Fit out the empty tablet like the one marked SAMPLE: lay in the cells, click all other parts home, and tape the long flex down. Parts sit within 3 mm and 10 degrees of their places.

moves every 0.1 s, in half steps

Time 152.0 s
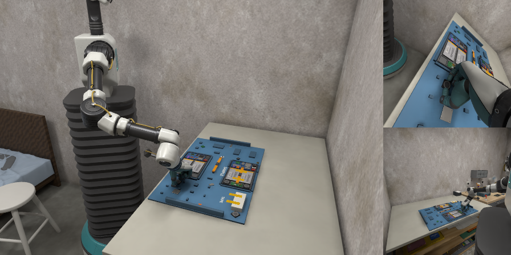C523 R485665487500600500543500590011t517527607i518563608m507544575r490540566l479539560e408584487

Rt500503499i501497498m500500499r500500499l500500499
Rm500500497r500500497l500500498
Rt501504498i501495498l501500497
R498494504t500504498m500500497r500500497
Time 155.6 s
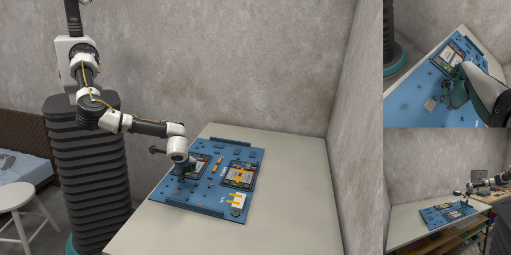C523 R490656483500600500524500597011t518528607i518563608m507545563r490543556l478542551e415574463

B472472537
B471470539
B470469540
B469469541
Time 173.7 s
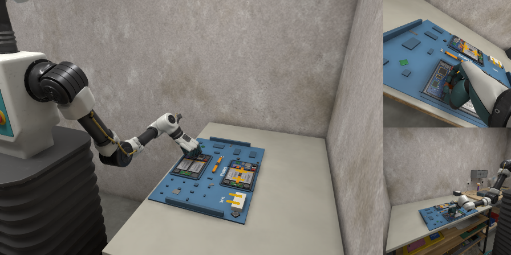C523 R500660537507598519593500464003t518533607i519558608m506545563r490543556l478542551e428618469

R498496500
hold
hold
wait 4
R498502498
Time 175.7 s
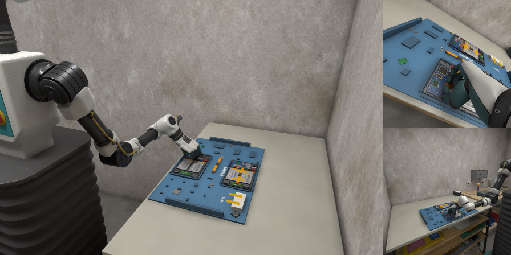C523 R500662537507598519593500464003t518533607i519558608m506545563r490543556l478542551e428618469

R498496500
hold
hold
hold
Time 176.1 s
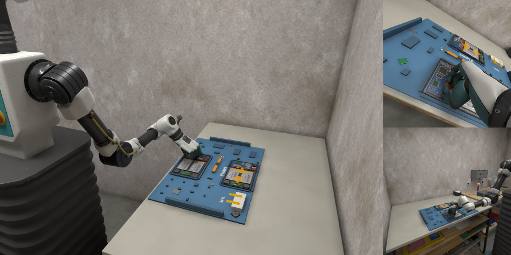C523 R500662537507598519593500464003t518533607i519558608m506545563r490543556l478542551e428618469

Rt501506497i500495498
Rt500502499i500498499
Rt500499500i500501500
Rt500497500i500503500
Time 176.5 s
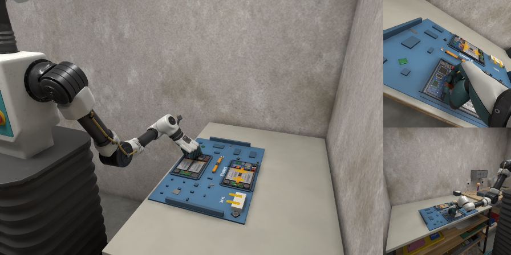C523 R500662537507598519593500464004t518533607i519558608m506545563r490543556l478542551e428618469

hold
Rt499500500i500503500m500499504r500500503l500499503
Rt500501500
R496490498r500499502
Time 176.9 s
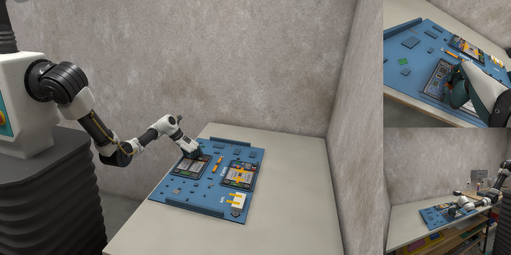C523 R500662537507598519593500464006t518532607i519562608m506544566r490543559l478541554e428618469

R492486499496500504500r500499501
R480490505481500519500m500500503r500498503l501499502
R469496510468498530500i499500500m500500505r500499505l501499504
R473500508474498524500m500500506
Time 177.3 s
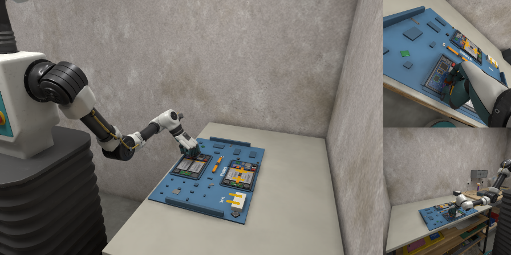C523 R496661538494600505593508465006t518532607i518562608m506544571r490541563l479540557e430614475

R488506501r500499503l500499503
R496514494496500504500t500501500r500500502l500500502
R499522492498500504500m500500501l500500501
R495532492498500506500
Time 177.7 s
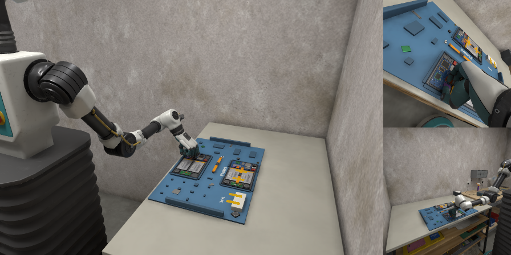C523 R496663537491600503593509464004t518533607i519559605m506543573r491541565l479539559e431612478

R493538492498500506500
R490536493498500506500i499504505
R488534495t499500500i498505507
R488534495i498506508
Ri498507509
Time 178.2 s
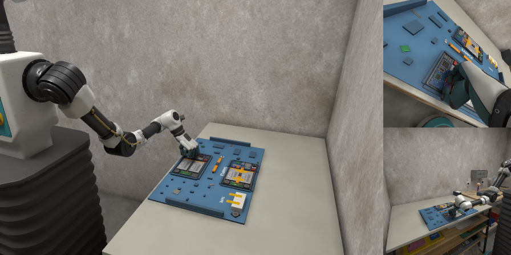C523 R496663537491600503593509464003t518532606i519558602m506543574r491541565l479539559e432612478

Ri497508510
R488524495498500504500i497509511
R490508499498500502500t499501500i497510512
R490498499498500502500i497511511
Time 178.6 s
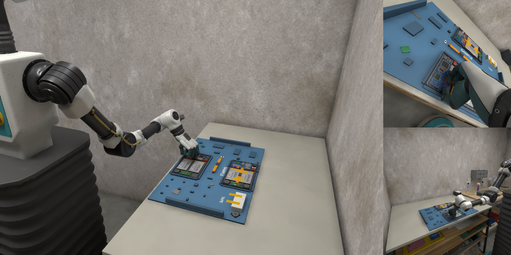C523 R496662537492600503593508464003t517533607i518558607m506543574r491541565l479539559e431612478

R492494499500500500500i497511508
R494482498i498510505
R494466498i498509503
R496462498i499505501
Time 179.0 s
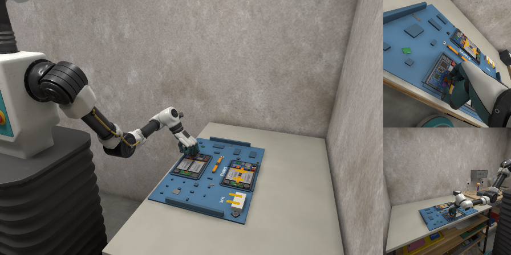C523 R495659538492600503593508464008t517533607i516569614m506543574r491541565l479539559e430613478

Ri501495495
Rt501500500i502492494r500500501
R496496500m500500501
Rl500500501
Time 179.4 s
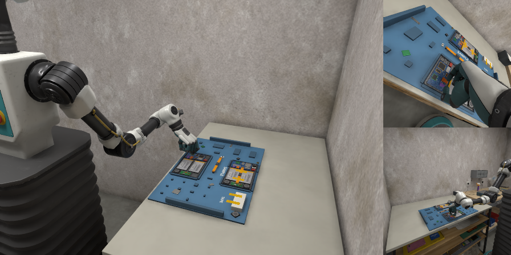C523 R495656537492600503593509464005t518533607i518562609m506543574r491541566l479539559e430613478

Ri500499499
B505500500
B513500500
B522499501
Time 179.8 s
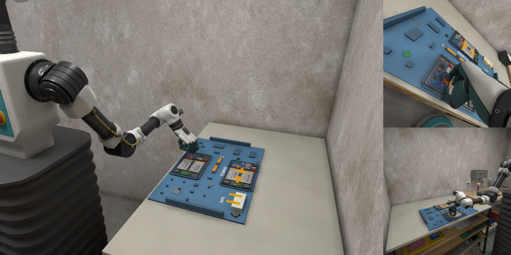C523 R495656539492600504593509464005t518533607i518562608m506543574r491541566l478539560e431613480

B530499501
B537499501
B543499501
B546498502
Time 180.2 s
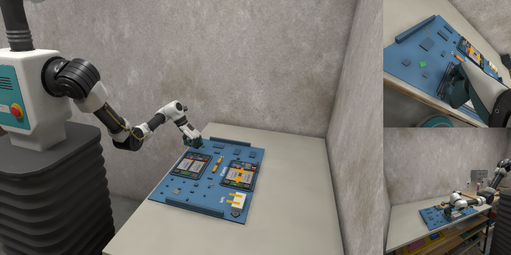C523 R501656553492600503593509465005t518533607i518562608m506543574r491541566l478539560e436613493

B548498502
B547498502
B546499501
B542499501
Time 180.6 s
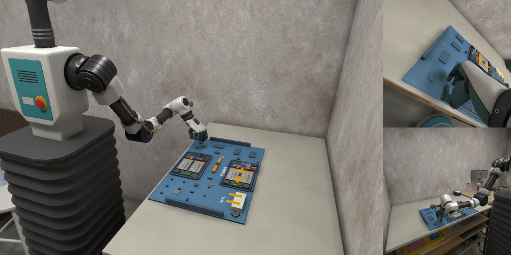C523 R508656571492600503593509465005t518533607i518562608m506543574r491541566l478539560e444613511

B538499501
B531499502
B523499501
B515500500
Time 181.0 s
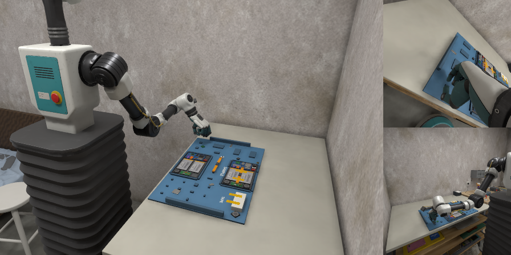C523 R513656584492600503593509465005t518533607i518562608m506543574r491541566l478539560e449613523

hold
hold
hold
hold
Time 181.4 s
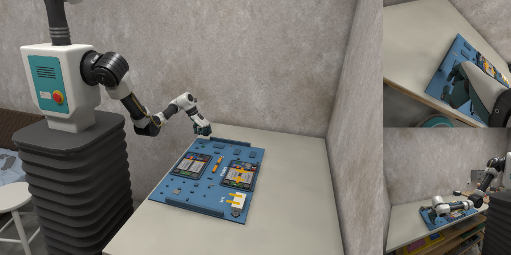C523 R513656585492600503593508465005t518533607i518562608m506543574r491541566l478539560e449613524

hold
hold
hold
hold
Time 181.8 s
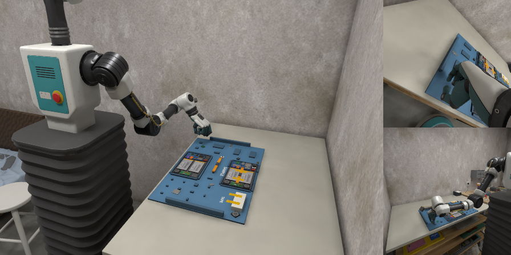C523 R513656585492600503593509465005t518533607i518562608m506543574r491541566l478539560e449613525

hold
hold
R500496498t500498500i500501500
R512498495
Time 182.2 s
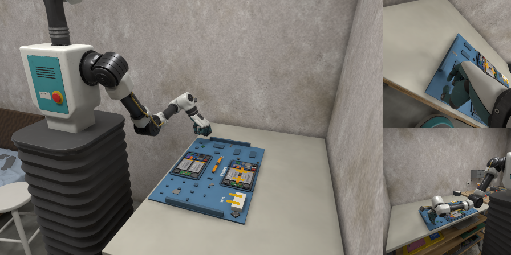C523 R513656585492600503593509465005t518533607i518562608m506543574r491541566l478539560e449613525

R529500490500500498500
R553500479498500496500
R576500471498500494500
R601498462498502494500
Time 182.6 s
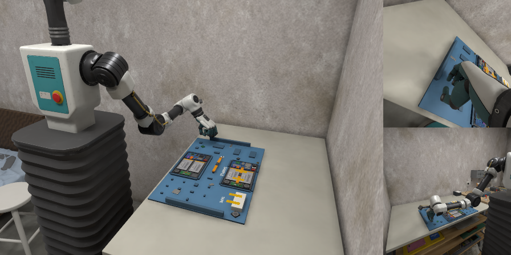C523 R523657582494600502594506465007t518531607i518563608m506543574r491541566l478539560e456611523

R613498459499502492500
R609504461497502492500
R590514466
R566516474498500496500
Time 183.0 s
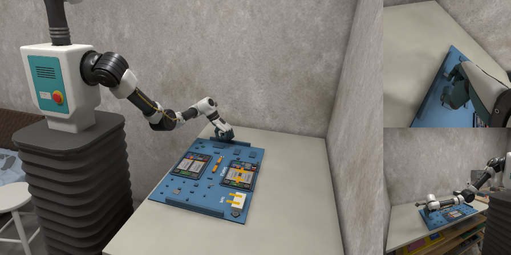C523 R545659574498600500593502464007t518531607i518563608m506543574r491541566l478539560e468605523

R541512483500500496500
R519504491500500496500
hold
hold
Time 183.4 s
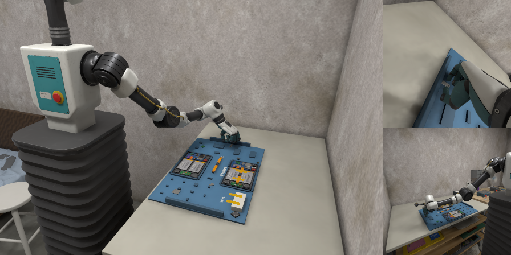C523 R551661572500600500593500464007t518531607i518563608m506543574r491541566l478539560e471603524

hold
hold
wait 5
R502508494
R506520492
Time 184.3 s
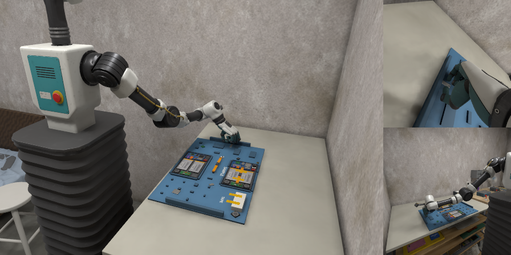C523 R552663572500600500593500464007t518531607i518563608m506543574r491541566l478539560e471603524

R506520492
R502510496
R500502498
R498500498
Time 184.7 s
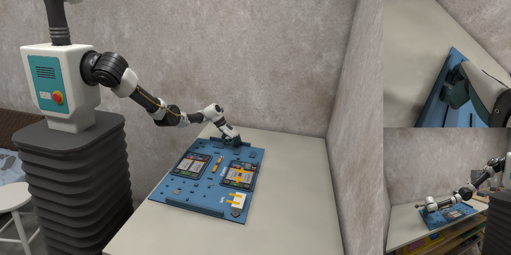C523 R553665571500600500593500464007t518531606i518562607m506543574r491541566l478539560e471602525

hold
hold
Rt499505500i500496501
Rt500505500
Ri500495500
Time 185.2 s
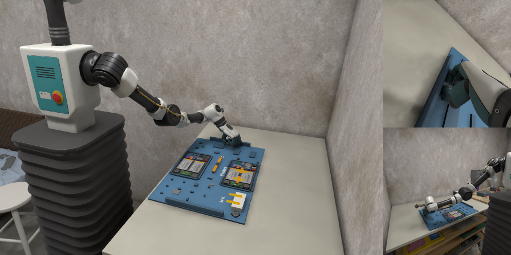C523 R553665571500600500593500464002t517535606i518560608m506543574r491541566l478539560e471601525

Rt500502500i500495500
Ri501495500
Rt500498500i500497500
Rt500500498i500498498m500500499r500500499l501500499
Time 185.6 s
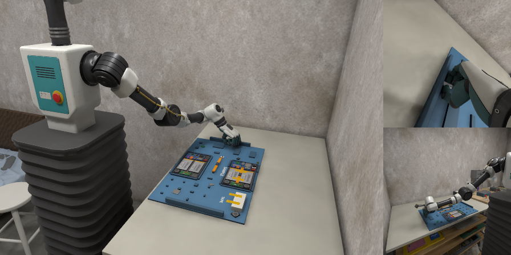C523 R553665571501600500593500464000t517535607i518557608m506543574r491541566l478539560e471601525

Rt501504497i501496497m500500497r500500497l501500497
Rt501508496i502492496
Rm500500497r499500497l500500497
R496496500m500500497r499500497
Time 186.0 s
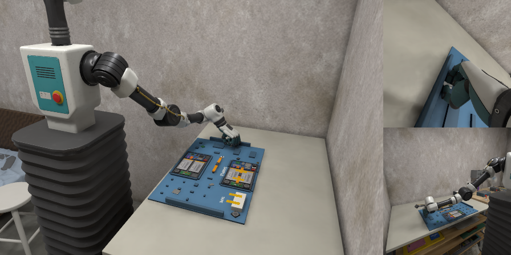C523 R553665571500600500593500464000t518536606i520556607m506544571r490541563l479539557e471601525

R496492500i500493497m500500497r500500497l501500498
R496484500m500500497r500500497l501501498
R496474500m500500497l500501498
R492466496500496500500i501496499m500500497r500501497l500500498
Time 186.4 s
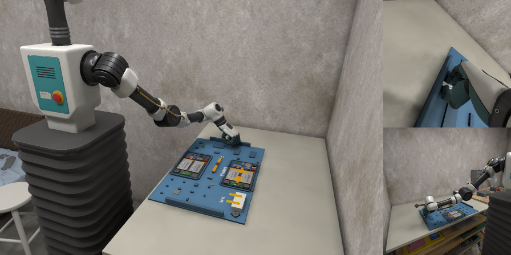C523 R553663571500600500593500464000t518535607i519554606m506544567r490540560l479540554e471602524

R483460489500488500500t501509495m500500497l500500498
R469464480500476500500
R454476471500462500500m500501498r500501498l500501499
R438488462500452500500
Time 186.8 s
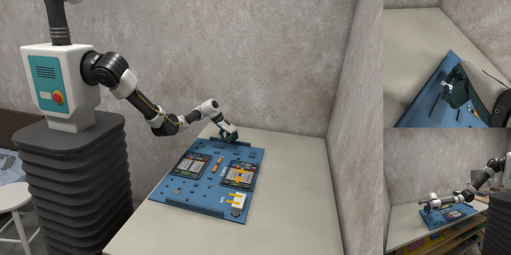C523 R547657568500600500598500479000t518535607i520554606m506544564r490541557l479540552e469610512

R427494455500442500500
R419496451500434500500t501509494m500501499r499501499l500501499
R413496448500428500500
R409496446500426500500
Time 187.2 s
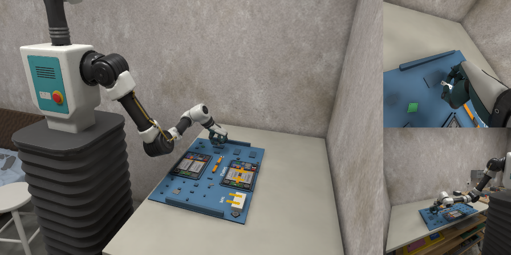C523 R532657558501600500597499522000t518535607i520554606m506545563r490543556l478542551e466617484

R407496448500424502500
R407498446500424502500
R409496448502424502500
R411500450502426502500
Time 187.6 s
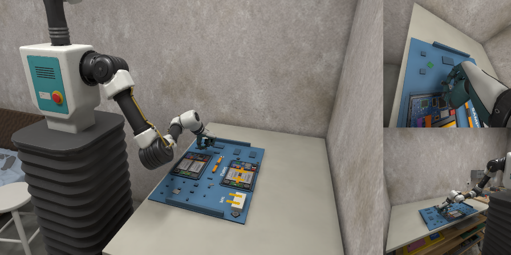C523 R514657547501600500573499568000t518535607i520554606m506545563r490543556l478542551e468609454

R417508455500432502500
R432516464500444502500
R451516475500460502500
R469514486500472502500
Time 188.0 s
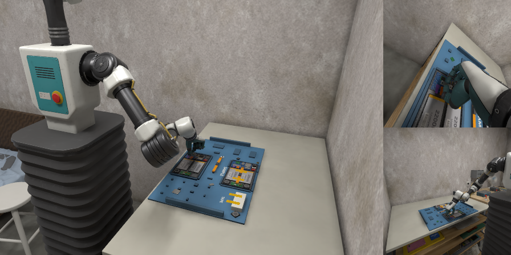C523 R500659539501600500541500591000t518535607i520554606m506545563r490543556l478542551e474596440

R484508495
Ri500497500
hold
R500498502
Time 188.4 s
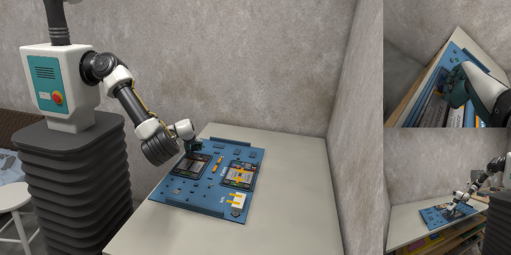C523 R498661538500600500536500593000t518535607i519555607m506545563r490543556l478542551e474594438

R500498502500500500500
hold
hold
hold
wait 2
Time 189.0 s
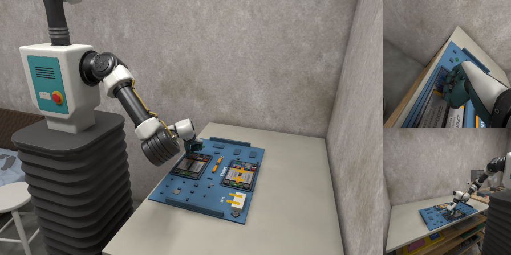C523 R498661538500600500536500593000t518535607i519555607m506545563r490543556l478542551e474594438

R502500504486508507500
R502504506471514514500
R499504508475512512500
R498504504t501510493
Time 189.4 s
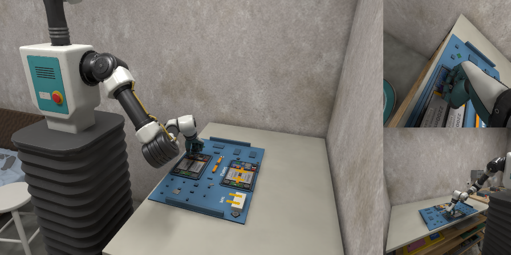C523 R498662538493599487541515590000t518535607i519555607m506545563r490543556l478542551e473600444

hold
R500500500
hold
hold
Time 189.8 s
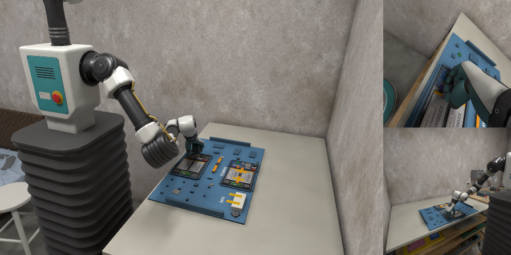C523 R498662537493599486541515590000t518536606i519556608m506545563r490543556l478542551e473600445

R498498504
hold
hold
Rt501504498i500497499
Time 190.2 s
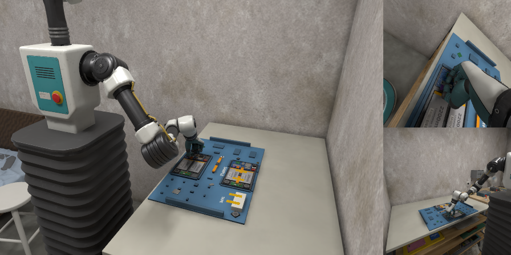C523 R498662538493599487541515590000t517536606i519556608m506545563r490543556l478542551e473601445

Rt501500500i500499500
Rt500498500i500502500
Rt500496500i500505500
Rt500496500
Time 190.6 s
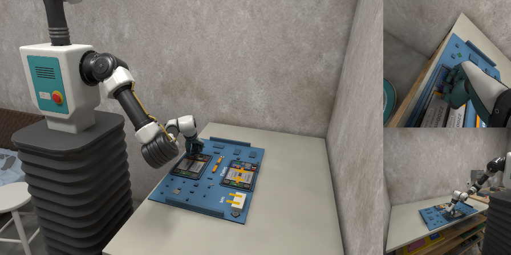C523 R498662538493599487541515590005t518533606i519560608m506545563r490543556l478542551e473601445

Rt500498500i500504500m500499504r500498502l500499501
Rm500499506r500498506l501498505
Ri499501499m500500506r500500505l500499504
R498496502i499500499m500500506r500500503l501498504
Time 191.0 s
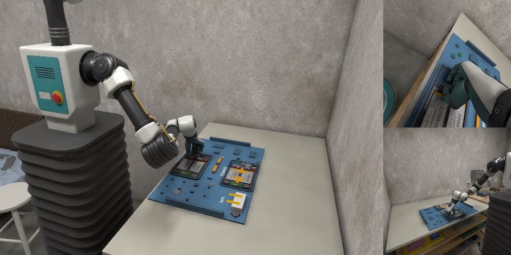C523 R498662538493599487541515590007t518532606i518562608m506545569r490541561l478540555e473601445

R498494502m500499505r500500502l501498503
R498490502m500500502r500500502l501499504
R498490502m500500502r500500502
R498490502r500500502
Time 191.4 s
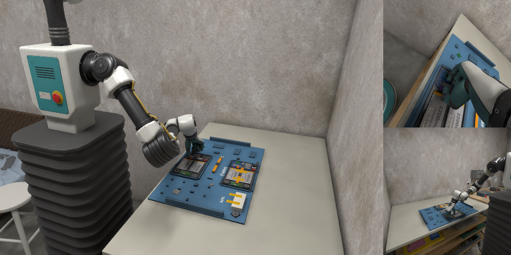C523 R498661538493599487541515590006t518532606i518562608m506544573r490541564l479539559e474600444

Rr500500502
Rm500500501
hold
Rr500499501
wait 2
R500498504
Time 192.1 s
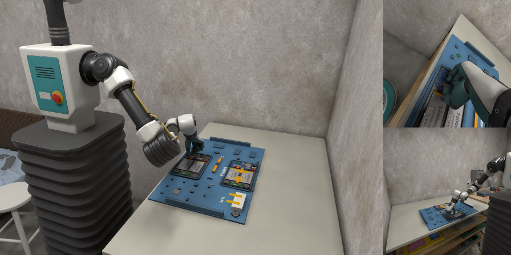C523 R498660538493599486541515590006t518532606i518562608m507544574r490540566l479539560e474599444

R500500504
hold
hold
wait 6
R497498482506500494500
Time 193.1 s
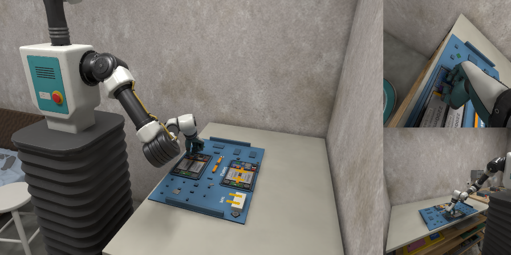C523 R498661538493599487541515590006t518532606i518562608m507544574r490540566l479539560e474599445

R492498465510500493500
R490500469508500495500
R495504490
R500512500
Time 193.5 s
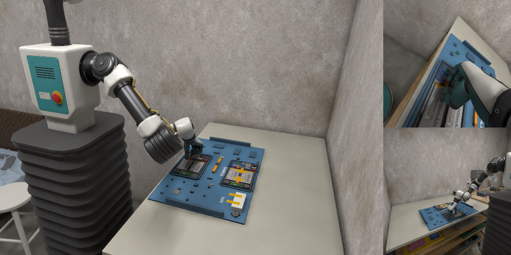C523 R498661533496600492542509590006t518532606i518562608m507544574r490540566l479539560e476592438

R504520502496502500500
R504528498494502500500i500500501
R504534494492502501500i499502503
R503532490i499504506
